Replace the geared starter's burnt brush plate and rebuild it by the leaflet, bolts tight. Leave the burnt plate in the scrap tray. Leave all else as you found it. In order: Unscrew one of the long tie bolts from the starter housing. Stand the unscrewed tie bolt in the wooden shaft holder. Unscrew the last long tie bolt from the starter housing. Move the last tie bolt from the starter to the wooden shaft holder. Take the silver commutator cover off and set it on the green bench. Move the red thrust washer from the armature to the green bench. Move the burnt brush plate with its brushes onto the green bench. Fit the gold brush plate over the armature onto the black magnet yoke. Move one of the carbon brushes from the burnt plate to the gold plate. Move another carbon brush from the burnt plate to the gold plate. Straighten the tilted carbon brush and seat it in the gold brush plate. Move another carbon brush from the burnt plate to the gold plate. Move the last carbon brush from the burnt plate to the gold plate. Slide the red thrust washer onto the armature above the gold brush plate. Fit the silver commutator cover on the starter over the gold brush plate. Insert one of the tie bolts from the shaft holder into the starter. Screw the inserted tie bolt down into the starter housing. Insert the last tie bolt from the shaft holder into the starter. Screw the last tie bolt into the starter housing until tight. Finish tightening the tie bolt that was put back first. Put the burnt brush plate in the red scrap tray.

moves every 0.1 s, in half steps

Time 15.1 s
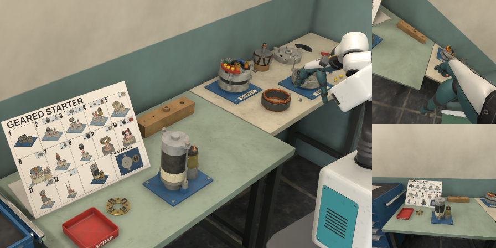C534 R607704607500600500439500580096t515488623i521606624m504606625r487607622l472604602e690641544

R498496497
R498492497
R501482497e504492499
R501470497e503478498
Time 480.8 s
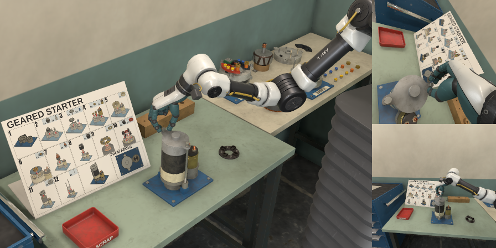C534 R492725578501600500400501492015t515532624i524562625m507562626r490540566l478539560e588703602

R503496501500418500500
R503496501498406501500
R503496501498404501500
R503494501498412501500
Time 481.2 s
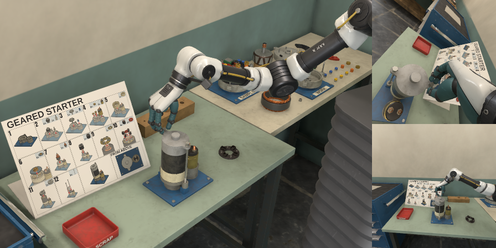C534 R492725579501600500425501434015t515532624i524562625m507562626r490540566l478539560e584698615

R502492499498424501500
R502494496498454501500
R503496498498482501500
hold
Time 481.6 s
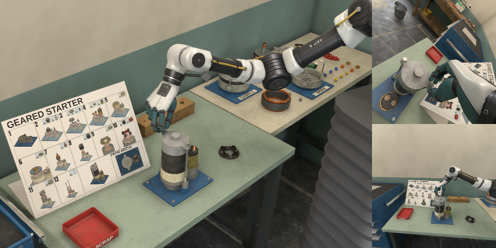C534 R492725579500600500446500416015t515532624i524562625m507562626r490540566l478539560e579693617

R503496501
hold
Rt500505500i500495500m500494500
R503496501502500499500
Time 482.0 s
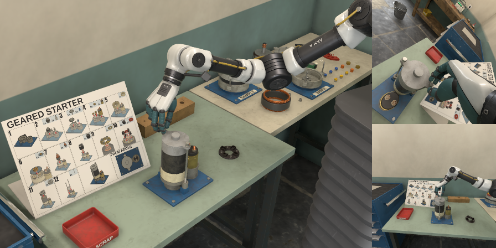C534 R491725579500600499446500416011t515534624i524560626m507560626r490540566l478539560e579693617

Rt500505500i500495500m500494500
Rt500505500i500494500m500494500
Rt500505500i500499500m500494500
R504496499500502500500t500504499i499498499m499497498l501500499
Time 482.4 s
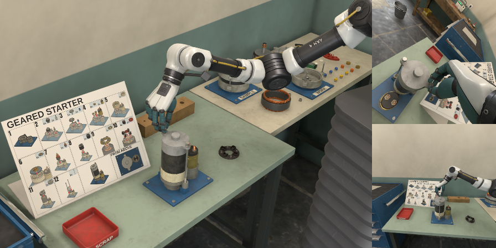C534 R491724579500600500446500416005t515537625i524557626m507556627r490540566l478539560e578692616

R506498501500504500500t501510496i498495498m499495496r500500498l501500498
R506498501500508500500t502515494i498492497m499492495r500500497l501500497
R503496501500512500500t501511496i499494498m500493496
R503496501500518500500t501511496i499493497m500491496r500500497l501500497
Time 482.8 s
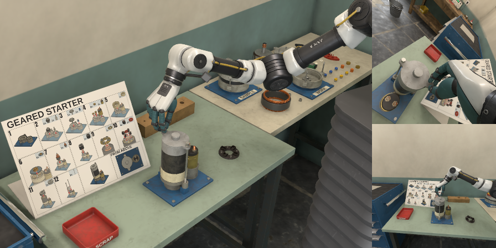C534 R492725579501600500440500420003t515539624i524557626m507557626r490540563l479539557e580693617

R504496499500520500500r500500497
R504496499501522502500l500500498
R504496499500526500500t502513496i498493498m499489495r500500497l500500498
R504496499500528500500t502515495i498492498l500500498
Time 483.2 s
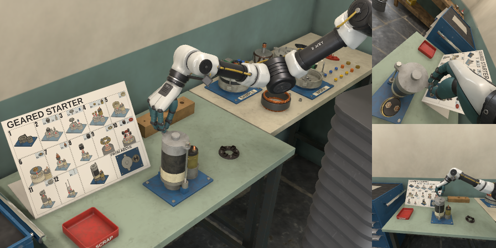C534 R492725579500600500427500431003t515539624i524557625m507557626r490540560l479539554e582696617

R504496499502530499500t502516494i498492497m499488494r500501497l500501498
R504496499502536499500i498491497l500501498
R504496499500542500500
R506496498500552500500m498488494r499501498l500501498
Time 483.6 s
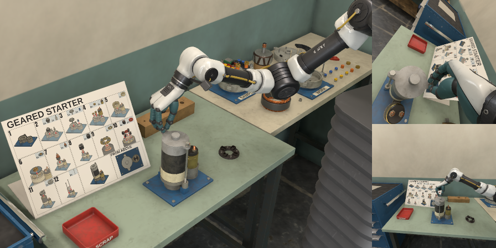C534 R492725579500600500412500453003t515539624i525556626m507557626r491541558l479540552e585699614

R506496498500556500500
R505496497502558499500
R503496498502546499500t503515494r500502499l500501500
R503496498500526500500t502516494m500492496l500501500
